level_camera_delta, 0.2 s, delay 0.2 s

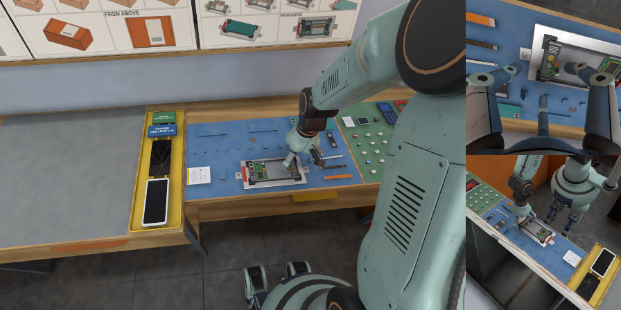R 206 617 375, 3 100 1, -98 2 21, 77, tips 0 -47 146, 40 23 147, -40 23 147. Base. Camera 1488, 0 85 53, 100 0 0

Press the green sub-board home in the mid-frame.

R504500503502515499501t500500500i500500500m500500500
